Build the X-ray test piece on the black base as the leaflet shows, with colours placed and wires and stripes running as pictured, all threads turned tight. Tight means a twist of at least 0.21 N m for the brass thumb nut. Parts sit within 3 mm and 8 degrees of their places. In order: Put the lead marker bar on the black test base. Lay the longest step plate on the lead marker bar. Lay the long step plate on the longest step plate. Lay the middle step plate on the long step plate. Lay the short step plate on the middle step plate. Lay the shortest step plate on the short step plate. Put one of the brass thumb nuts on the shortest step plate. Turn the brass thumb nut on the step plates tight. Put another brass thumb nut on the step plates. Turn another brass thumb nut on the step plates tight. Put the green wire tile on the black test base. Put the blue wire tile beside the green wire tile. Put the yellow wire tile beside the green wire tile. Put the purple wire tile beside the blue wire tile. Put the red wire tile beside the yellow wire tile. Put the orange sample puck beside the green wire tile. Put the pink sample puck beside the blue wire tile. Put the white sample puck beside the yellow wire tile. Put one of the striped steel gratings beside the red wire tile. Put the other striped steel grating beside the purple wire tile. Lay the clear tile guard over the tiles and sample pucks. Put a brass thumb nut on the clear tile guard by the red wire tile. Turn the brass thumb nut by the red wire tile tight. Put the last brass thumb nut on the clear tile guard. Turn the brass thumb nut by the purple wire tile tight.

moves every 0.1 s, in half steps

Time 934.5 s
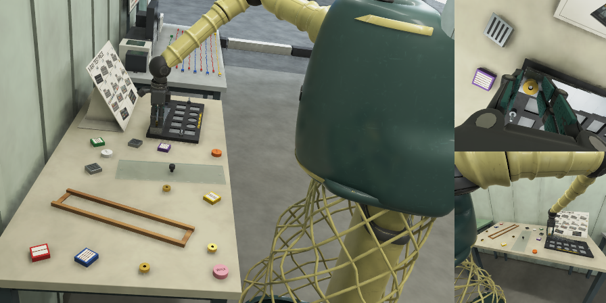C529 R452694642500600499491501600039e536560683

hold
hold
hold
R500496500500500500476
R500496500500508500500
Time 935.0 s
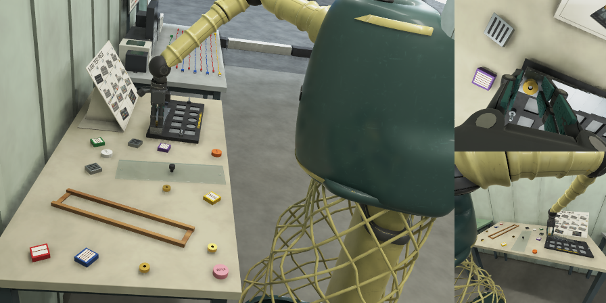C529 R452694642500600499491501600039e536560683

R500496500500522500500
R499498498500536500500
R499498498500550500500
R499498498500560500500
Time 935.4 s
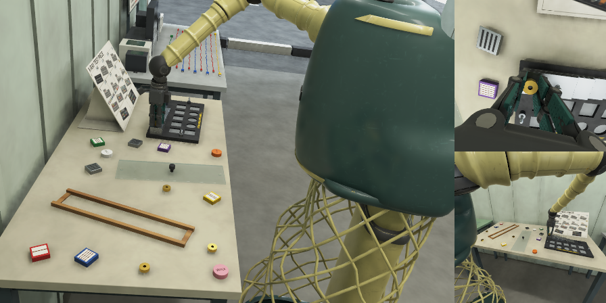C529 R452693642500600499522501598023e535558683

R499498498500566500500
R499498498502568499500
R499498498502568499500
R499498498500568500500
